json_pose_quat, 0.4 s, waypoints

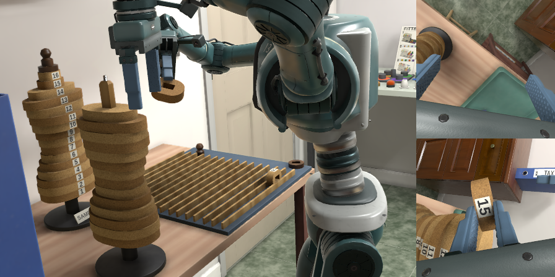R 350 42 428, -21 86 -46, -23 41 88, 21. L 316 327 469, 0 0 -100, 0 100 0, 110. Base. Camera 64 1143 654, 18 -94 -31, -98 -16 -8
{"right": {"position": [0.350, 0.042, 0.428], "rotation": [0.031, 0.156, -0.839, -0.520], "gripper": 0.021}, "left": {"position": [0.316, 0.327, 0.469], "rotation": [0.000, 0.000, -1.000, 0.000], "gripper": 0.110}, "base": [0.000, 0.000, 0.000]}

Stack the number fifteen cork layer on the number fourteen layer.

{"right": {"position": [0.416, 0.068, 0.489], "rotation": [0.002, 0.063, -0.773, -0.631], "gripper": 0.000}, "left": {"position": [0.316, 0.327, 0.468]}}
